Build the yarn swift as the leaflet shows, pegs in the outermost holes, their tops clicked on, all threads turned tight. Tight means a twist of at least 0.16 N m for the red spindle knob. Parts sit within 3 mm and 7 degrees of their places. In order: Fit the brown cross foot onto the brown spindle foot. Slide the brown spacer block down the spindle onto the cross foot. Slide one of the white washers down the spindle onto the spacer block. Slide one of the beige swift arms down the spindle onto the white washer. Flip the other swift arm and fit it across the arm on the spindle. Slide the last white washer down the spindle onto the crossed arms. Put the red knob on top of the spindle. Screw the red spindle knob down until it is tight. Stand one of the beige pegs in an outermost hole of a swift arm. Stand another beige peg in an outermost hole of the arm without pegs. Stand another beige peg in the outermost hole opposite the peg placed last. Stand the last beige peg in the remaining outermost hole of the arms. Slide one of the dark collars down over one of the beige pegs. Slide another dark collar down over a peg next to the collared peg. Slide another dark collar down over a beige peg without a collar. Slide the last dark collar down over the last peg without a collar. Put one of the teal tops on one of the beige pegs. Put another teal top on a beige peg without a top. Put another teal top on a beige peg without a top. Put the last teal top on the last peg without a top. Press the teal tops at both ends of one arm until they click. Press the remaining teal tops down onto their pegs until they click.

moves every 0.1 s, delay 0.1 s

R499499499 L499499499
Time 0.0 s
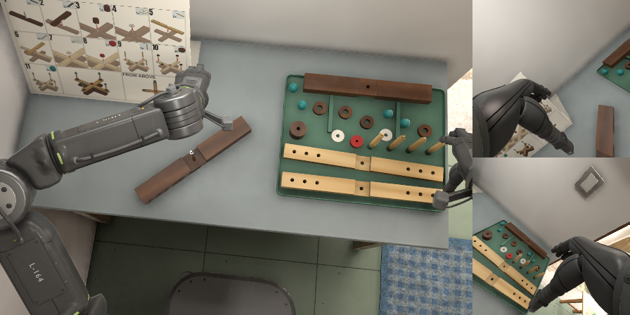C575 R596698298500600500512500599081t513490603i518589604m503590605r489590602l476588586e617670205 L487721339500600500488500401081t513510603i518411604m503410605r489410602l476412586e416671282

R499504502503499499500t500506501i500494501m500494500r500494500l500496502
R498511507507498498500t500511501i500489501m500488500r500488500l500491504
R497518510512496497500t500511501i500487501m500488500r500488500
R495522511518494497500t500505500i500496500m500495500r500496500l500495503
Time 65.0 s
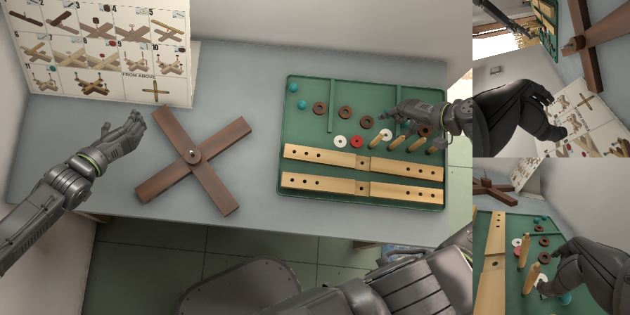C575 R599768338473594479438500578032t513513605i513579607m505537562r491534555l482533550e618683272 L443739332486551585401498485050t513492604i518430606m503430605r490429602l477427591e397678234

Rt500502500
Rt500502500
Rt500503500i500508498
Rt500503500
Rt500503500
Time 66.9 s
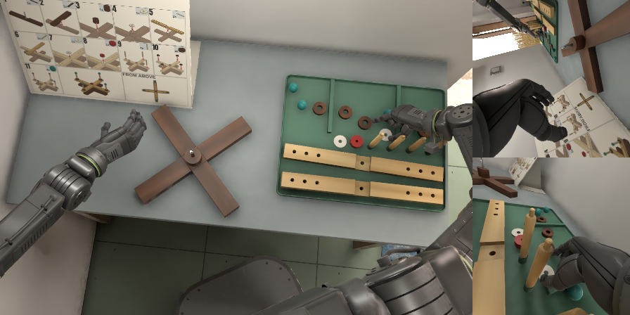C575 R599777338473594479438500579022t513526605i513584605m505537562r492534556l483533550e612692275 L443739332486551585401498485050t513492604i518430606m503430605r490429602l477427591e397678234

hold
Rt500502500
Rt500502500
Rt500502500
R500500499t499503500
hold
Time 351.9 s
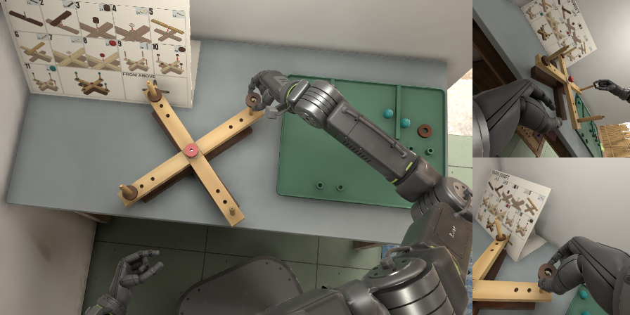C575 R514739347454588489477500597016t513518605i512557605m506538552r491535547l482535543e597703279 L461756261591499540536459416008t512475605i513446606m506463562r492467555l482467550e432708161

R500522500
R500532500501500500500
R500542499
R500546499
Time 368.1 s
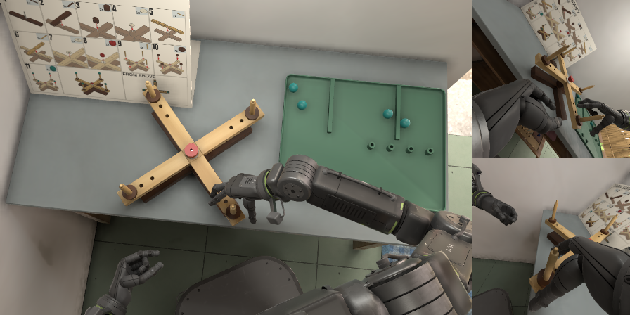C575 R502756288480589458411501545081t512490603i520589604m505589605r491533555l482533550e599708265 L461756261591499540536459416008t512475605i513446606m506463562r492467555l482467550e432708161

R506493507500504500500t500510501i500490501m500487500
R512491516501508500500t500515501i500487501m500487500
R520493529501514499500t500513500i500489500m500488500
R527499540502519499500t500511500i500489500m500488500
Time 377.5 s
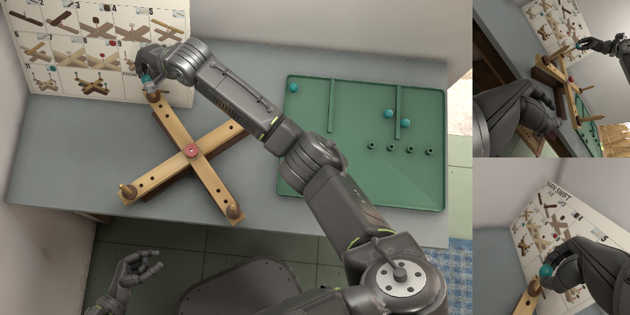C575 R455738359472594482445500583016t512522604i521551605m506550605r491536547l482535542e538698299 L461756261591499540536459416008t512475605i513446606m506463562r492467555l482467550e432708161

hold
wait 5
R502499499
hold
hold
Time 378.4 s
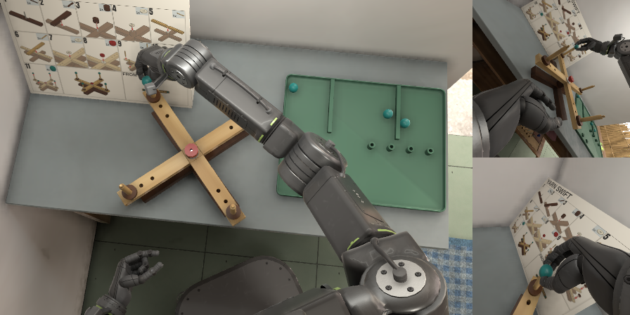C575 R455739359472594482445500583016t512522604i521551605m506550605r491536547l482535542e538699298 L461756261591499540536459416008t512475605i513446606m506463562r492467555l482467550e432708161

hold
Rt502508498i498493498m500498499
Rt501503500i499498500m500499500
Rt500499500i500501500m500501500
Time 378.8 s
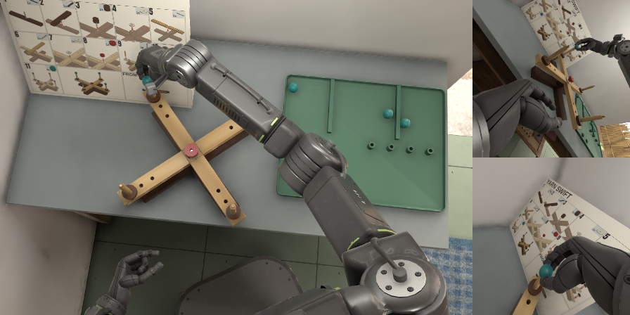C575 R456739359472594482445500583016t512522604i520551605m506550605r491536547l482535542e538699298 L461756261591499540536459416008t512475605i513446606m506463562r492467555l482467550e432708161

Ri500501500
Rt500499500i500502500m500502500
Rt500498500i500502500m500503500
Rt500495500i500507500m500508500r500499501l500500501
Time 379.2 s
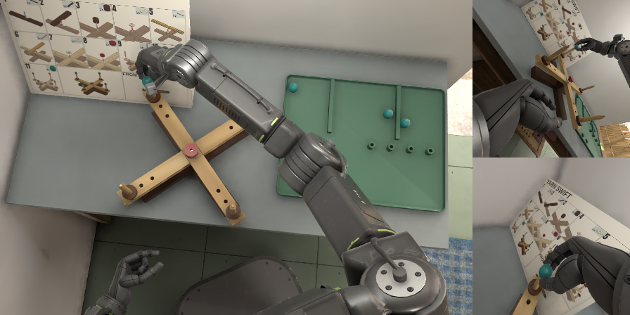C575 R456739359472594482445500583020t512520605i520553606m506552605r491536547l482535542e538699298 L461756261591499540536459416008t512475605i513446606m506463562r492467555l482467550e432708161

Rt500490500i500512500m500513500r501498503l500499503
Rt500491500i500512500m500513500r500499505l500498505
Rt500495500i500508499l500499503
Rr500500502
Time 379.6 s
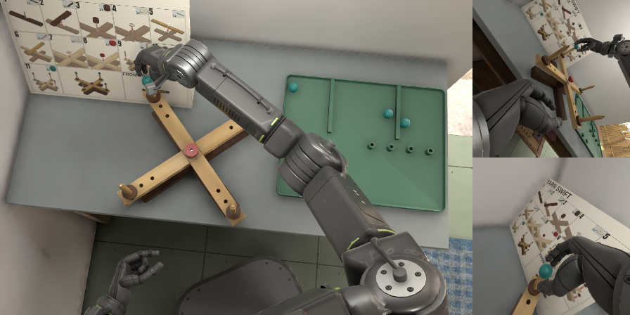C575 R456739359472594482445500583040t512512605i520564606m506564605r492534550l482533545e538699298 L461756261591499540536459416008t512475605i513446606m506463562r492467555l482467550e432708161

Rr500500502l501500501
R501497499
R502486499r500500502l501500501
R506474499500501500500r500500502l500500501
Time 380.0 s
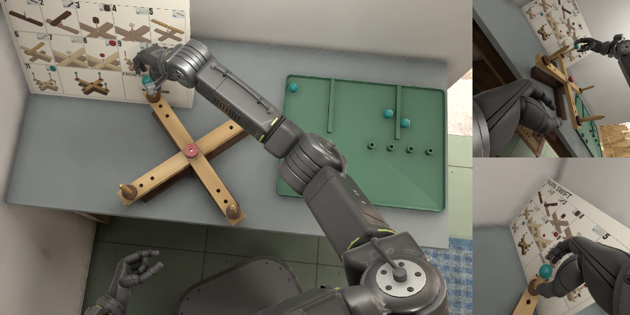C575 R456739359472594482445500583045t512510605i520568605m506568605r492534553l482533548e538699298 L461756261591499540536459416008t512475605i513446606m506463562r492467555l482467550e432708161

R524469499500503500500l500500501
R544472497500505500500r500500502l500500501
R563483496500506500500l500500501
R573494495499507500500l500500501
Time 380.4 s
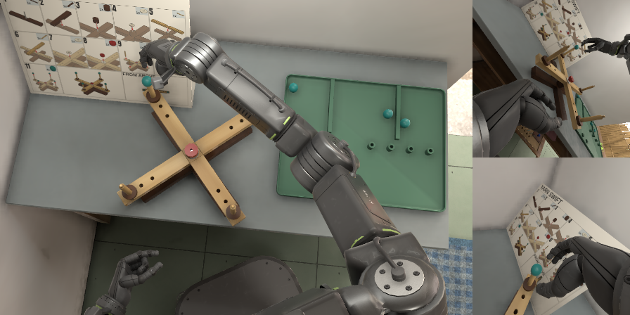C575 R463731358471594483448499585045t512510605i520568605m506568605r492534555l482533549e544700299 L461756261591499540536459416008t512475605i513446606m506463562r492467555l482467550e432708161

R578503495499507500500
R579509495499507500500
R578511494499507500500
R578512494499508500500
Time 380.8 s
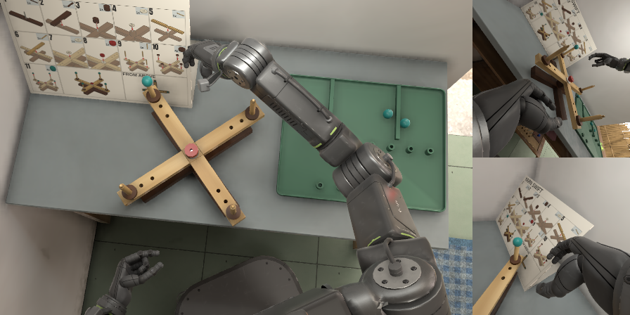C575 R486731357470594485455500589045t512510605i520568605m506568605r492534556l482533550e563705295 L461756261591499540536459416008t512475605i513446606m506463562r492467555l482467550e432708161

R578511494500508500500
R579511494500508500500
R579511495500508500500
R578512495499507500500
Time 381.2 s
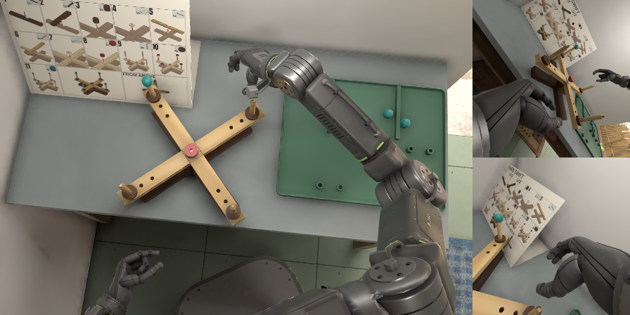C575 R510735356468594488463499593045t512510605i520568605m506568605r492534556l482533550e582706287 L461756261591499540536459416008t512475605i513446606m506463562r492467555l482467550e432708161

R578512495499507499500
R577512495500508499500
R577511495500508499500
R577511494500508500500
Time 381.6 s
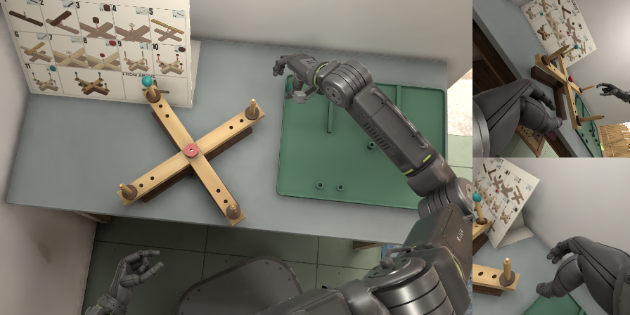C575 R534739355467594490470500596045t512510605i520568605m506568605r492534556l482533550e599701279 L461756261591499540536459416008t512475605i513446606m506463562r492467555l482467550e432708161

R577510494500508500500
R577510494500508500500
R577510495500508499500
R577511495500508499500
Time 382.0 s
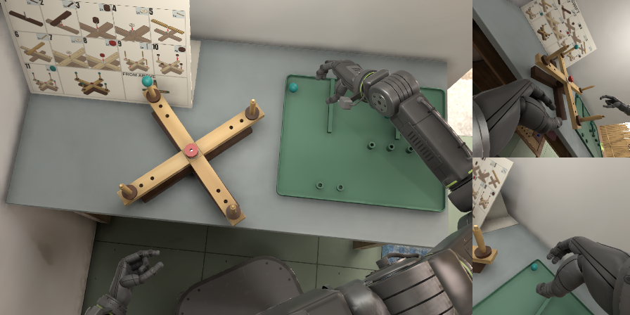C575 R558742353466594493479500598045t512510605i520568605m506568605r492534556l482533550e612694270 L461756261591499540536459416008t512475605i513446606m506463562r492467555l482467550e432708161

R576512495500508499500
R576513495500508500500
R575518495500508500500
R571525496500507499500
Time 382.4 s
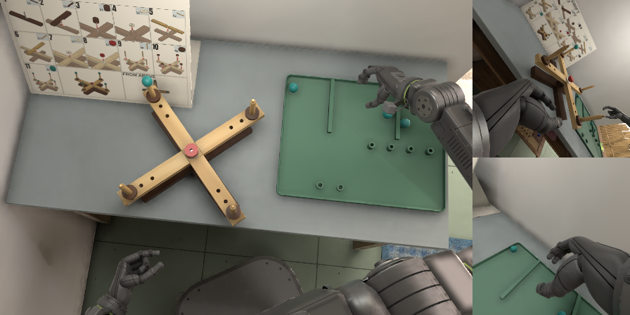C575 R581746352466594496487500599045t512510605i520568605m506568605r492534556l482533550e620687263 L461756261591499540536459416008t512475605i513446606m506463562r492467555l482467550e432708161

R560538496500506499500
R545549497500505499500
R527552498
R512546498
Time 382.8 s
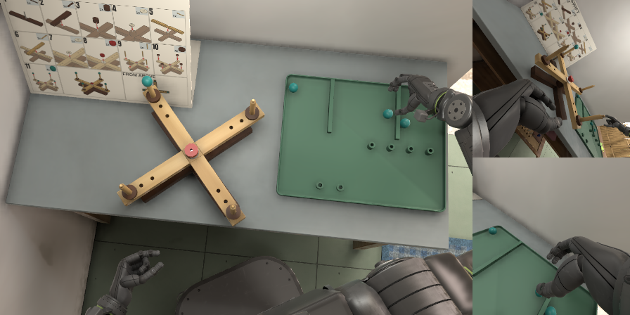C575 R600757352465594498493500600045t512510605i520568605m506568605r492534556l482533550e619690260 L461756261591499540537459416008t512475605i513446606m506463562r492467555l482467550e432708161

R503531499
R499517499
hold
R498502499
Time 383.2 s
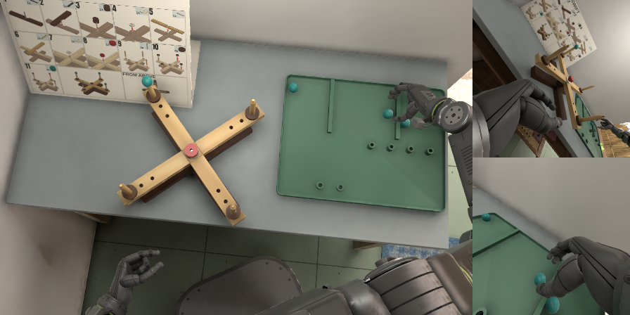C575 R602767351466594498494500600045t512510605i520568605m506568605r492534556l482533550e613697262 L461756261591499540536459416008t512475605i513446606m506463562r492467555l482467550e432708161

hold
hold
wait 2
R498499499
hold
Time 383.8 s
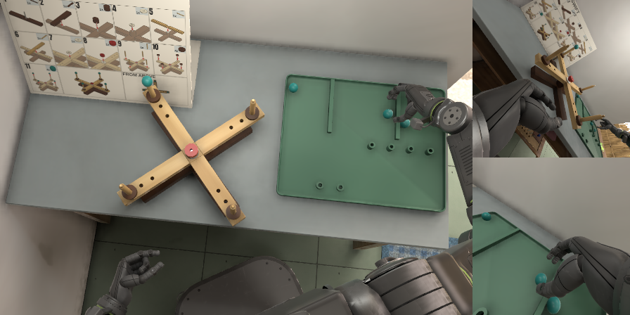C575 R601768351466594498494500600045t512510605i520568605m506568605r492534556l482533550e613697262 L461756261591499540536459416008t512475605i513446606m506463562r492467555l482467550e432708161

R498499499
hold
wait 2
R499506499t501502500i499499500m499499500
R499513499t501507499i499496500m499497499r500500499
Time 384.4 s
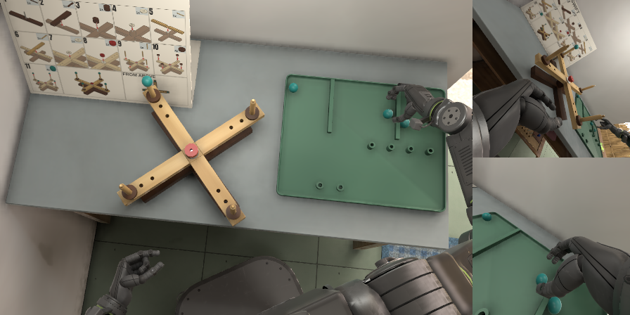C575 R601768351466594498494500600045t512510605i520568605m506568605r492534556l482533550e613697262 L461756261591499540536459416008t512475605i513446606m506463562r492467555l482467550e432708161

R500520499t500501500i500499500m500499500r500499500
R500523500t500506499i500496500m500496500r500500499
R500522500t500498500i500501500m500500501r500500501
R500518500r500501500
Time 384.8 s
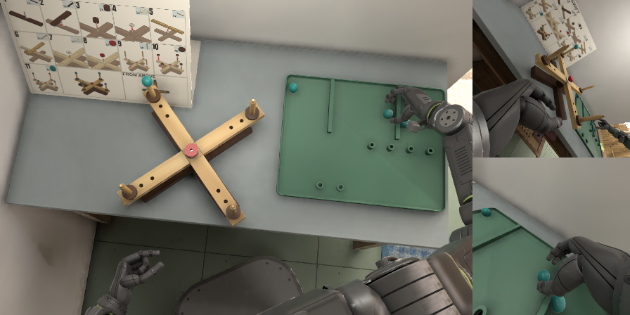C575 R601773351466594498494500600038t513514604i520565605m505566605r492534555l482533550e610700263 L461756261591499540536459416008t512475605i513446606m506463562r492467555l482467550e432708161

R499512499i500501500m500501500r500500501
Rt500499500
hold
hold
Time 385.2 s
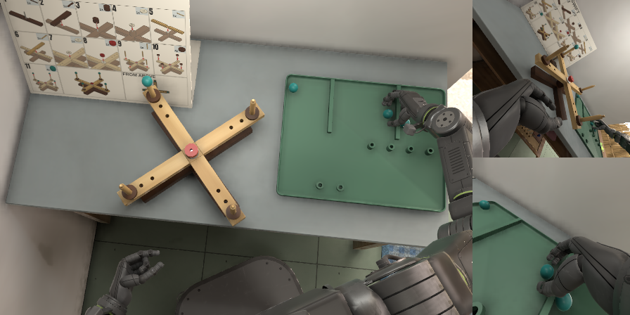C575 R601778351466594498494500600040t513513604i520566605m505566605r492534556l482533550e606703265 L461756261591499540536459416008t512475605i513446606m506463562r492467555l482467550e432708161

Rr500500499
hold
Rt500503500i500498500m500498500
Rt500505500i500495500m500495500
hold
Rt500504500i500496500m500495500
Rt500504500i500496500m500496500
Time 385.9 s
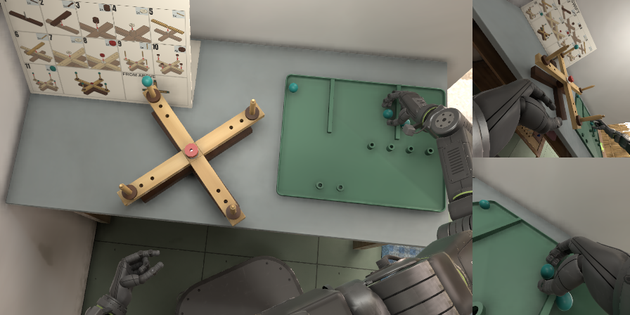C575 R601778351466594498494500600032t513517604i520561605m505562605r492534555l482533550e606703265 L461756261591499540536459416008t512475605i513446606m506463562r492467555l482467550e432708161

Ri500496500m500496500
Rt500504500i500496500m500496500
Rt500504500i500496500m500496500
Rt500504500i500496500m500496500
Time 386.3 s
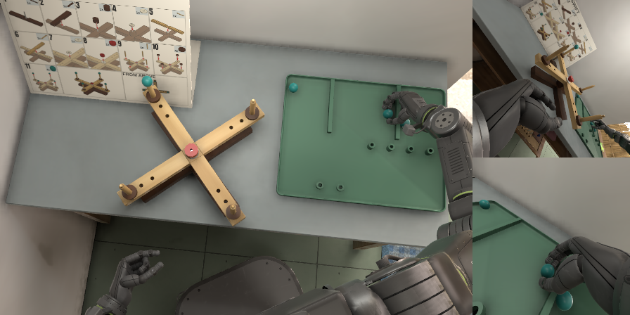C575 R601778351466594498494500600024t513521604i520557605m505557605r492534555l482533550e606703265 L461756261591499540536459416008t512475605i513446606m506463562r492467555l482467550e432708161

Rt500504500i500496500m500496500
Rt500499500i500496500m500501500
Rt500503499i500499500m500499500
Rt500510498i499497499m500497499r500500498l501500499
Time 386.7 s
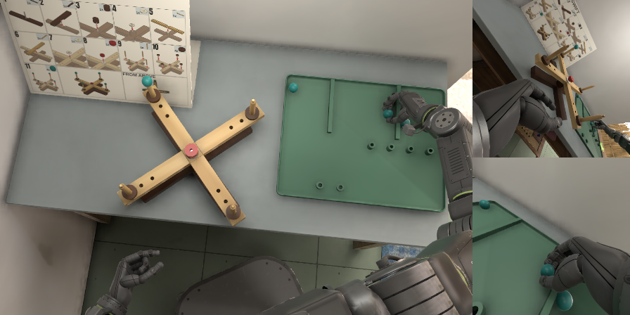C575 R601778351466594498494500600019t513523605i520553605m505555605r492534555l482533550e606703265 L461756261591499540536459416008t512475605i513446606m506463562r492467555l482467550e432708161

Rt501516496i499495498m500494498l501500498
R500498499t501515496i499494498m499493498r500500497
R500490499i499492497m499491497l500500498
R498479499500499500500i499492498r500500498l500500498
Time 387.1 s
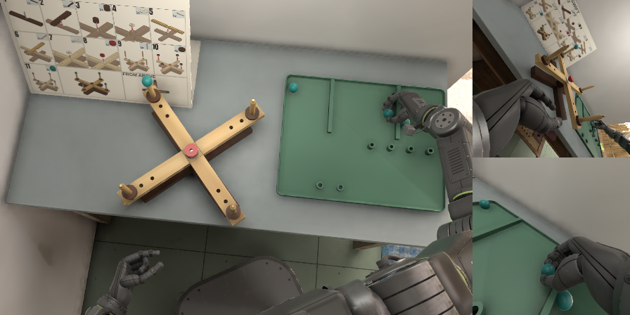C575 R601778351466594498494500600016t513525604i520553605m505555605r492534553l482533548e606703265 L461756261591499540536459416008t512475605i513446606m506463562r492467555l482467550e432708161

R487466496500497500500t501514496r500500498e524480487
R473459491500494501500r500500498l501501498e528474484
R455461484500491503500
R442468480499488505500r500500498l500500498
